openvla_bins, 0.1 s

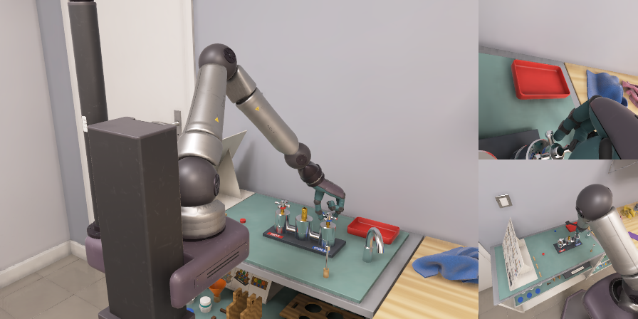R 277 172 1370, 1 95 31, 98 -8 20, 19, tips 15 23 124, 15 71 126, 6 43 74, -10 40 66, -21 39 60. Base. Camera 724, -1 -95 -32

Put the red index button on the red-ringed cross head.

128 122 126 128 128 128 51 128 128 128 128 128 128 128 128 128 128 128 128 128 128 128 128 128 128
